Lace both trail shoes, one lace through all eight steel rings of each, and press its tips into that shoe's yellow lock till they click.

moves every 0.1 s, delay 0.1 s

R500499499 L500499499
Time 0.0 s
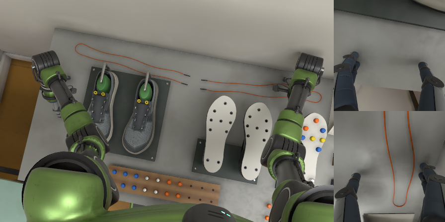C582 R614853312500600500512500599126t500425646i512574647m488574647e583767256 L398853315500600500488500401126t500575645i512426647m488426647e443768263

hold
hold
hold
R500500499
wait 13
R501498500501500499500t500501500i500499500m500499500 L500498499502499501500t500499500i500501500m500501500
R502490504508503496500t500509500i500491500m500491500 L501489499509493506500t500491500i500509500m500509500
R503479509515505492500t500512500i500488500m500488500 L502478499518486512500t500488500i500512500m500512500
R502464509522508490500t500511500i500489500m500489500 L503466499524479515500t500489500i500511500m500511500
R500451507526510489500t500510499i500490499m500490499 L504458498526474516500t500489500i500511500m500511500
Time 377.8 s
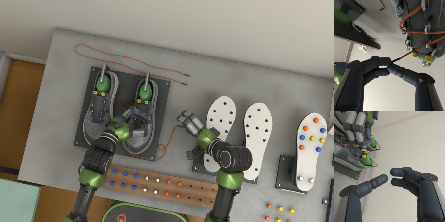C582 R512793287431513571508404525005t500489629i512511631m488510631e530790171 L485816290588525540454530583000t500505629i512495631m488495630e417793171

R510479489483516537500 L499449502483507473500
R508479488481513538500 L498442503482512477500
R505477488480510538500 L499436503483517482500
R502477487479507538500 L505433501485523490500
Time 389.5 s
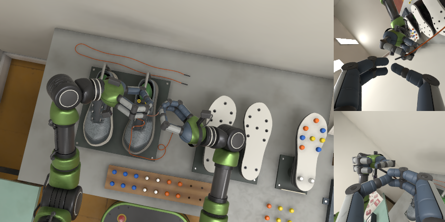C582 R495760293418496558542564564000t500497629i512505632m488504631e532783188 L488749290595511469514572568004t500511630i512490631m488490631e423774222

R495531529489500468500 L461528513507482506500
R497536523488500468500 L462535511506482507500
R499541516486500468500 L467541510504484508500
R500544512485500468500 L472545509503486509500
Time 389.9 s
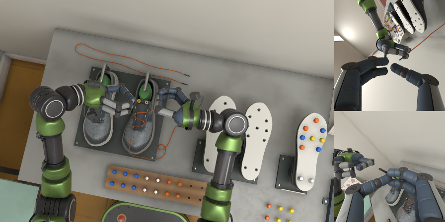C582 R493773303424534555564552556000t500497629i512505632m488504631e533777197 L475760295598520490494568573003t500511630i512490631m488490631e417781213

R501546509484501468500 L477549509501488510500
R501547509485501468500 L479551508500489510500
R500548508485501469500 L480552508499489510500
R500548507485500469500 L481552507499490510500
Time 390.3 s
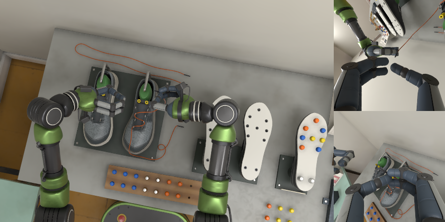C582 R494790306444568547581534548000t500497629i512505632m488504631e530773203 L467778298595531504476566571003t500511630i512490631m488490631e416785205

R500547504485500468500 L482552507499490510500
R500546501486500468500 L483551507499490510500
R501545495488501467500 L484548506499490510500
R501544487490501467500 L485545505499491509500
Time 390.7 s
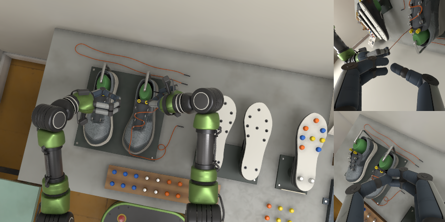C582 R495807307474590534589509545000t500497629i512505632m488504631e524767209 L461796301590542514460563567003t500511630i512490631m488490631e416787199

R502542477493501466500 L486539505499492508500
R502539470495501466500 L488534504499493507500
R498538471497501471500 L490527503500495506500
R492536478499500478500 L493521502500496505500
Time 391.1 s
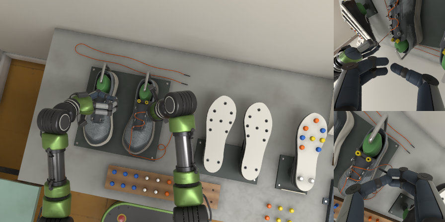C582 R496822298511595528587477544000t500497629i512505632m488504631e516771205 L456809303585549521450560562003t500511630i512490631m488490631e416788196

R487532488499500487500 L496513501
R486526496
R490515500
hold
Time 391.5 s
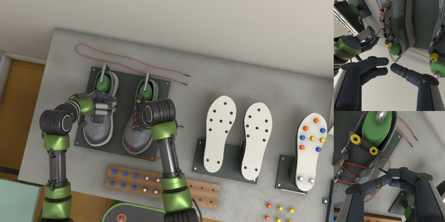C582 R492831296522594527583468545000t500497629i512505632m488504631e511772204 L455812304583551522447559561003t500511630i512490631m488490631e416789196

hold
hold
hold
hold
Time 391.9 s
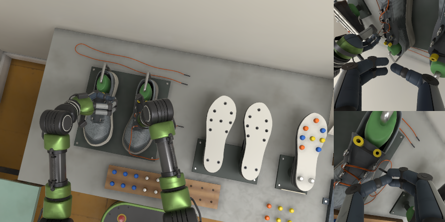C582 R491832296522594527584468545000t500497629i512505632m488504631e511772204 L455812304583551522447559561003t500511630i512490631m488490631e416789195

hold
R501499499
hold
R501499499
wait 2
R500499498500502503500
R499500496500503505500
R497500497500503505500
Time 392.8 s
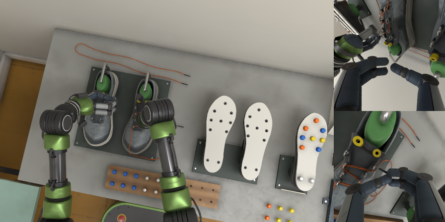C582 R491832296520594526585470543000t500497629i512505632m488504631e512772203 L455812304583551522447559561003t500511630i512490631m488490631e416789195

R495500498
R494499500
R494499500
R496499500
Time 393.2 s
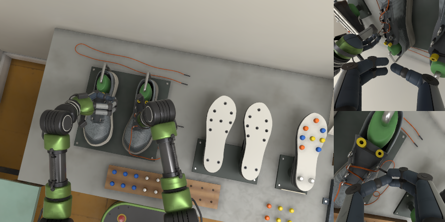C582 R489832296518595526586472542000t500497629i512505632m488504631e511772203 L455812304583551522447559561003t500511630i512490631m488490631e416789195

R498499499
hold
hold
hold
R499500500501499505500
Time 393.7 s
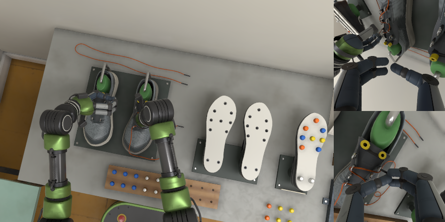C582 R489832296518595526586472542000t500497629i512505632m488504631e511772203 L455812304583551522447559561003t500511630i512490631m488490631e416789195

R497501500502498509500
R497501500502497513500
R496501500502497514500
R496500501503496515500
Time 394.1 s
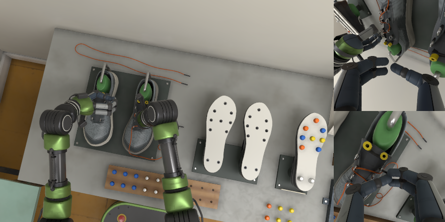C582 R487833296508596528588480544000t500497629i512505632m488504631e514773203 L455812304583551522447559561003t500511630i512490631m488490631e416789195

R496500501503496515500
R496500500503496516500
R497500500503497515500
R498499499502498511500
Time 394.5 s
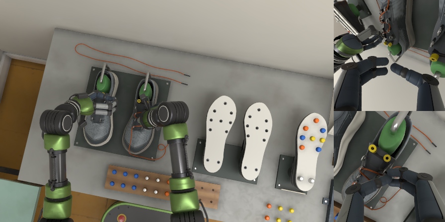C582 R485833297489595530588495547000t500497629i512505632m488504631e517774202 L455812304583551522447559561003t500511630i512490631m488490631e416789195

R499499499
Rt500501499i500498498m500499499
Rt500496500i500502499m500503500
Rt500493500i500504499m500505500
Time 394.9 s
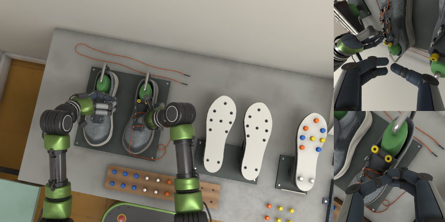C582 R485833297482593531587501548000t500496629i512505632m488504631e518774202 L455812304583551522447559561003t500511630i512490631m488490631e416789195

Rt500493501i500505499m500505500
Rt500493501
Rt500494502i500502500
Rt500494502
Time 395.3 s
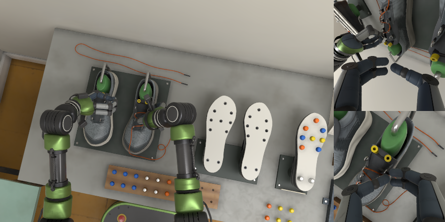C582 R485833297482593531587501548001t500491628i512509630m488509631e518774202 L455812304583551522447559561003t500511630i512490631m488490631e416789195

hold
hold
R499499499
R501491496501500499500t500497502
R502483494504498498500t500498502
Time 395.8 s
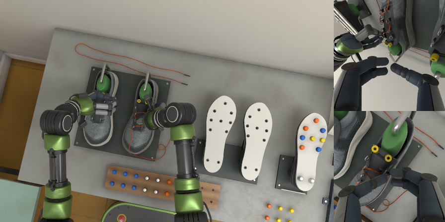C582 R485832296482593531587501549006t500487630i512510630m488509631e518774201 L455812304583551522447559561003t500511630i512490631m488490631e416789196

R502482492514491493500t500501501
R501486492526483488500t500503499
R499493493534475482500
R499496496536471479500
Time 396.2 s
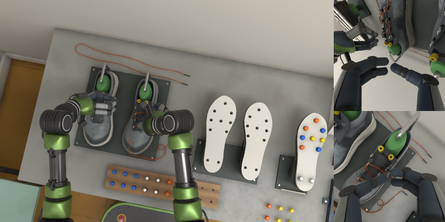C582 R485827295485585551577478559004t500488630i512510630m488509631e518781191 L455812304583551522447559561003t500511630i512490631m488490631e416789195

R498499497534469476500
R498500499531468475500t500501500
R498500499528466473500
R498499499526465472500
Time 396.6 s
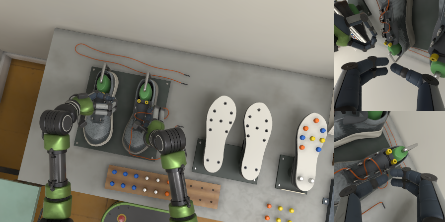C582 R485826295482564574540436565003t500489630i512510630m488509631e517786180 L455812304583551522447559561003t500511630i512490631m488490631e416789196

R498499499523465470500
R498499499521464469500
R499499500518464467500
R499499500516464467500
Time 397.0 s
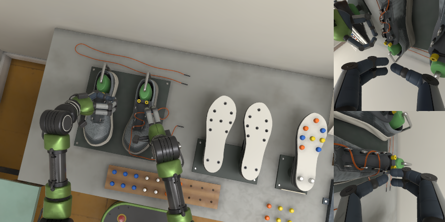C582 R484826295469552579487415551003t500489630i512510630m488509631e517788176 L455812304583551522447559561003t500511630i512490631m488490631e416789196

R498498501514464466500
R498498501512464465500
R498498501510464464500
R499497501509465463500
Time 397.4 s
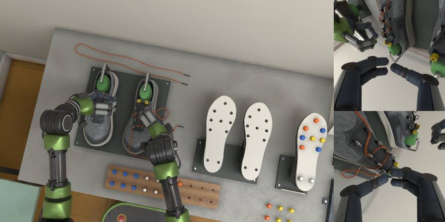C582 R483826296458555572437425520003t500489630i512510630m488509631e516788175 L455812304583551522447559561003t500511630i512490631m488490631e416789196

R498497501507465462500
R497497501505466462500
R497497501503467461500
R497497501502468461500
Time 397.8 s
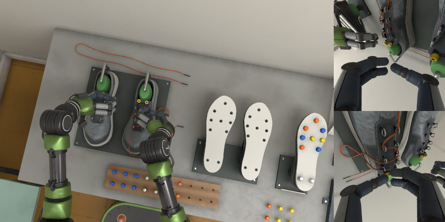C582 R482825296459569559410461483003t500489630i512510630m488509631e513787178 L455812304583551522447559561003t500511630i512490631m488490631e416789196

R496501502501473466500
R496504503500479472500
R497503503500487483500
R499502501
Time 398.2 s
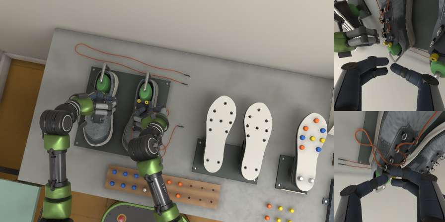C582 R481826297471582550410494457003t500489630i512510630m488509631e510785181 L455812304583551522447559561003t500511630i512490631m488490631e416789196

hold
hold
hold
R498503500501502499500
R496506502503503499500
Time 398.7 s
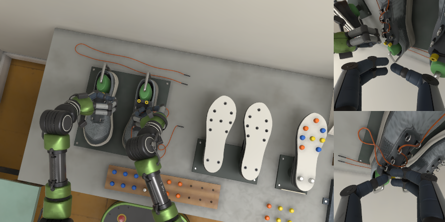C582 R481827298471582549410495456003t500489630i512510630m488509631e510785181 L455812304583551522447559561003t500511630i512490631m488490631e416789196

R495509504503503499500
R497509504502502499500
hold
R500503500
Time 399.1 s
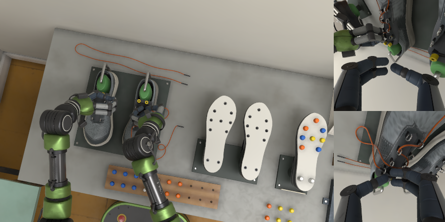C582 R479830299474581552409498458003t500490629i512510630m488509631e509785182 L455812304583551522447559561003t500511630i512490631m488490631e416789196

hold
hold
Rt500503501i500496500m500496500
Rt500504501i500495500m500495500
Rt500504501m500495500
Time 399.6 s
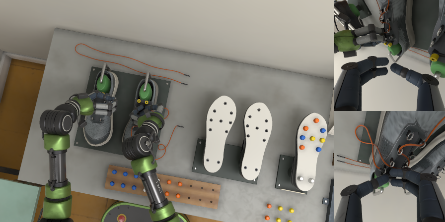C582 R479830300475581553409498458000t500492629i512507631m488507631e509785182 L455812304583551522447559561003t500511630i512490631m488490631e416789196

Rt500501499i500499499m500498499
Rt500503497i500497498m500497498
R501501498t500503497
hold
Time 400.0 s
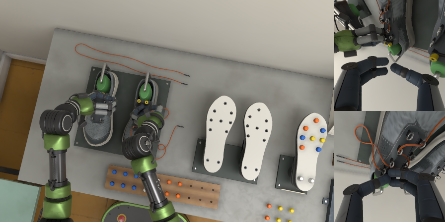C582 R479830299474581552409498458000t500495628i512505630m488504630e509785182 L455812304583551522447559561003t500511630i512490631m488490631e416789196

hold
hold
hold
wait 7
R495499500499502496500 L494495500493493489500t500501500i500499500m500499500
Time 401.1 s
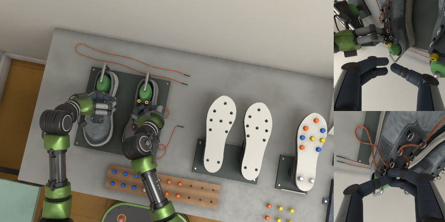C582 R479830300474581552409498458000t500495627i512505630m488504630e509785182 L455812304583551522447559561003t500511630i512490631m488490631e416789196

R489498501498504493500 L487490501487486478500
R482494502499503498500 L481487502481481470500
R480488503502500508500t500501500i500499499 L479486502480480467500
R482484502505497519500t500500501m500499500 L479486502480479466500
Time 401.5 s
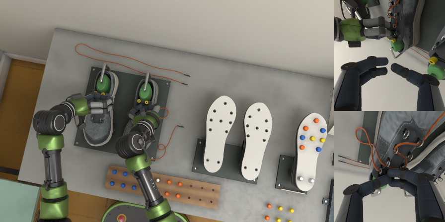C582 R475830300479583552408501461000t500495627i512505630m488504630e505783185 L451809305589534530456579543005t500512630i512489631m488490631e413789195

R487480500507496526500 L481486501480479466500
R490476498507495529500 L482485500479480467500
R491471497507495530500 L483484500479481467500
R491466497507494531500 L484484499478482467500
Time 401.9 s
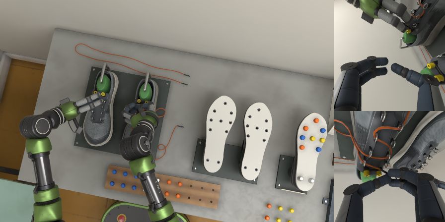C582 R470823300454570555413477456000t500495628i512506630m488504630e510786180 L444804306588506547486598514005t500512630i512489631m488489631e410790191

R492462496505493531500 L485485497477483467500
R496459495503490530500 L487484495475485467500
R498457494501486528500 L489483493474487468500
R500456494499482526500 L491482491473489468500
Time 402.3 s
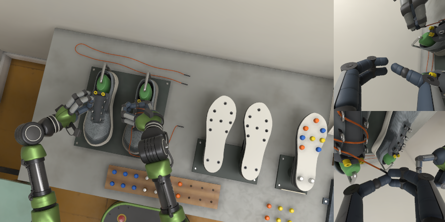C582 R466810299428546552430451448000t500495628i512506630m488504630e516787178 L438798305575489565525596487005t500512630i512489631m488489631e410791186

R500454494497479523500 L493482489472491468500
R498454495495476519500 L496482486472494467500
R494454495494473516500t500501499i500498499 L498482484471497467500
R490454497492471512500t500502499 L499481481471500467500
